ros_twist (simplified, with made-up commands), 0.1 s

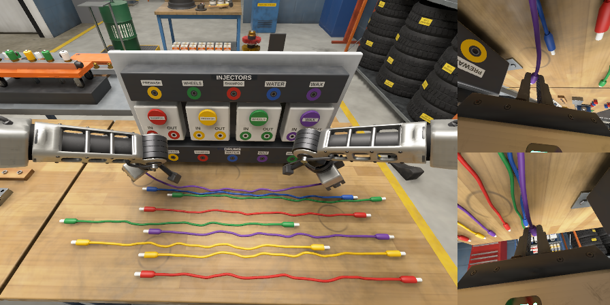R 475 -307 70, 10 -61 -79, 99 15 0, 13. L 522 268 69, 39 48 -79, -79 62 -1, 13. Base. Head 0 46. Camera 121 0 555, 70 0 -72, 0 -100 0

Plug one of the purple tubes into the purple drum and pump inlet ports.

right_twist: {linear: {x: -0.051, y: -0.029, z: 0.177}, angular: {x: 0.02, y: -0.01, z: 0.68}}
right_gripper: {position: 0.000}
left_twist: {linear: {x: -0.112, y: -0.115, z: 0.177}, angular: {x: -0.07, y: -0.07, z: -0.02}}
left_gripper: {position: 0.000}
cmd_vel: {linear: {x: 0.000, y: 0.000}, angular: {z: 0.00}}
head: {pan: 0.00, tilt: 0.00}
